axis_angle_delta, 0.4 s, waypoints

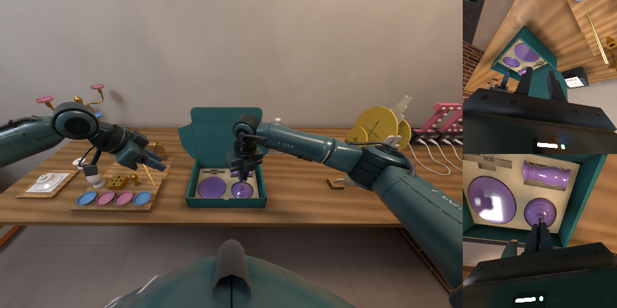R 473 -41 96, 0 0 -100, 36 -93 0, 5. L 446 220 195, 30 -41 -86, 82 57 1, 30. Base. Head 0 41. Camera 112 0 525, 75 0 -66, 0 -100 0

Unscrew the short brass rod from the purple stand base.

right position: 0.0 0.0 -0.7; rotation: 0.00 0.00 1.00 42.5; gripper: 0.0
left position: 0.1 0.0 0.0; rotation: -0.81 0.40 -0.43 0.1
base: 0.0 0.0 0.0
